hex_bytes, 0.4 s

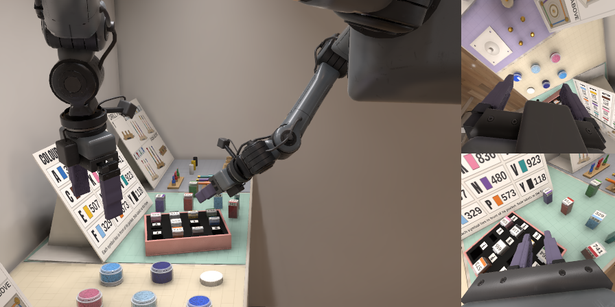R -75 434 1298, -68 61 42, 53 0 85, 26. L -226 268 792, 1 98 20, -69 -14 72, 94. Base. Camera 533, 0 24 97, 100 1 0

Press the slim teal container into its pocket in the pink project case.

832AE88415477FFA23B95800800800800800800000800800800
